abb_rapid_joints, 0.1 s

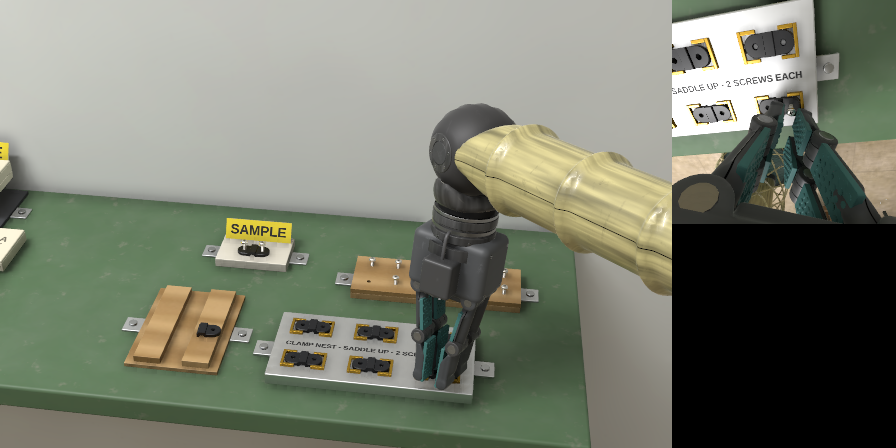R joints 106 34 70 90 -68 -85 -120, 783 -127 847, -18 2 -98, -16 -99 0, 12. Torso joints 495. Camera -6 -358 1533, 77 34 -54, 41 -91 0
MoveAbsJ [105.8,34.2,70.2,89.9,-67.8,-84.9,-119.8], vmax, fine, tool0;
g_MoveTo 12.4;
Set_torso [495.2];

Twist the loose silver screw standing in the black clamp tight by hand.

MoveAbsJ [106.6,35.0,69.1,90.8,-66.4,-80.4,-98.1], vmax, fine, tool0;
g_MoveTo 7.4;
